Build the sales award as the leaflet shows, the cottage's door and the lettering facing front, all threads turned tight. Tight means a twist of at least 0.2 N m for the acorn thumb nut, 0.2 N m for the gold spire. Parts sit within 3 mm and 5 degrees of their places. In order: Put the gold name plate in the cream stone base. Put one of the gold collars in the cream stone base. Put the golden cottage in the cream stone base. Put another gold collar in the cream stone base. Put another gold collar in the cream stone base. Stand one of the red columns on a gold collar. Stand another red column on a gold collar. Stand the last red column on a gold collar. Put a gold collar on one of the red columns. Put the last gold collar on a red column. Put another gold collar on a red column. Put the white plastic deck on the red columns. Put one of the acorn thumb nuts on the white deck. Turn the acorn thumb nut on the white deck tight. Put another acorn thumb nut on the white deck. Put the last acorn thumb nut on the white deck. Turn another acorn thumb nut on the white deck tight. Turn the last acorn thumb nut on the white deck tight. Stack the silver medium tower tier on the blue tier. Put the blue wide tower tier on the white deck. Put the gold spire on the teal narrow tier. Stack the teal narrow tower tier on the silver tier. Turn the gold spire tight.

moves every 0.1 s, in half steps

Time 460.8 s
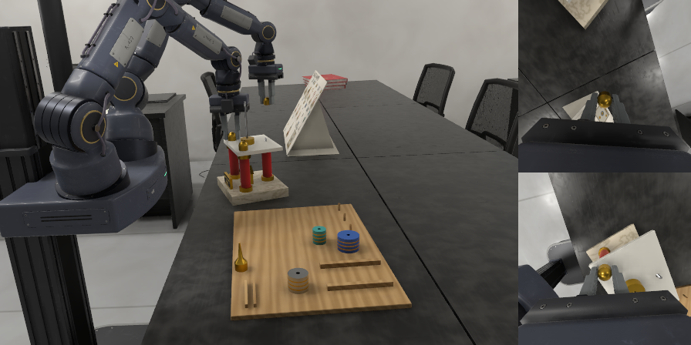C518 R470580589500600500599500488025e429481535 L498565648501600500415501553025e433472618

hold
hold
hold
R500494500
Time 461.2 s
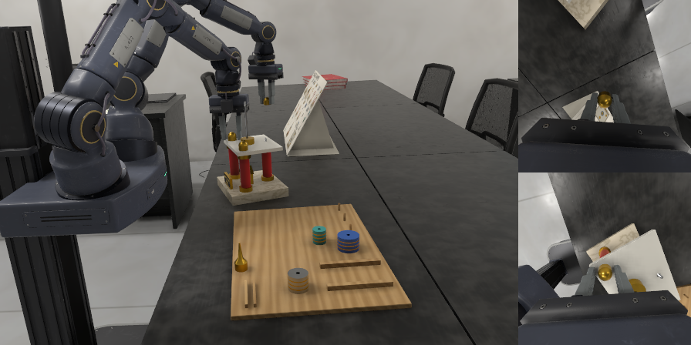C518 R470580589500600500599500487035e428481536 L498565648501600500415501553025e433472618

R498476499
R500454497
R498426499
R498402499
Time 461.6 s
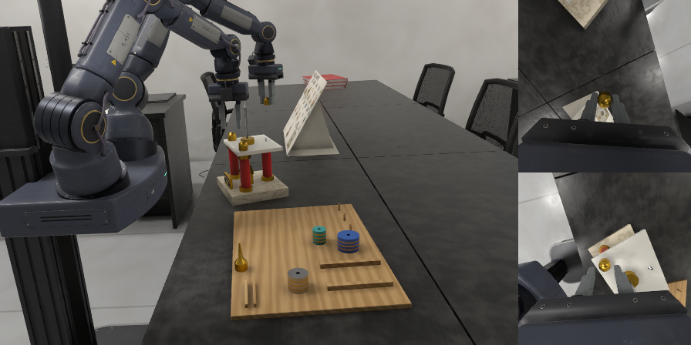C518 R470569589500600500599500487035e427478533 L498565648501600500415501553025e433472618

R498390496
R500390490500496500500 L497498493
R505404469500488500500 L498498476
R512428447500478500519 L497498453
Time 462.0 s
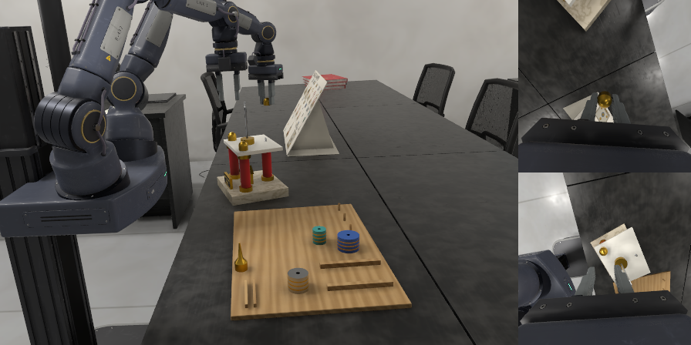C518 R471549585500600500600500493035e424472526 L498565645501600500415501553025e433472618

R518462424500468500500 L495498422
R521494416500462500500 L492500398
R521514414500462500500 L493500386
R521516414500462500500 L493500384
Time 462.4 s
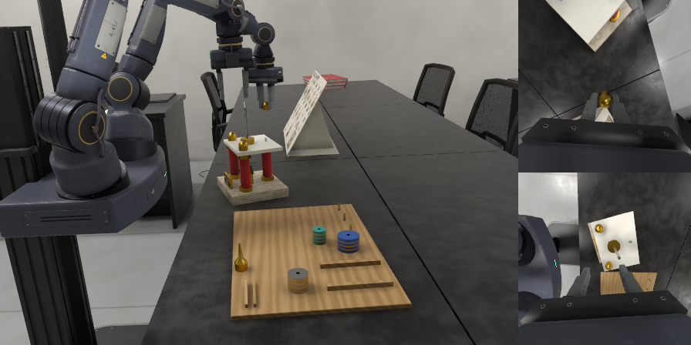C518 R476547569500600501598500518054e425467514 L497566625501600500415500553025e430468613

R519516412498462499500 L493500384
R520516411498460499500 L493500384
R520516411500460500500 L494500382
R522516412500462500500 L494500382
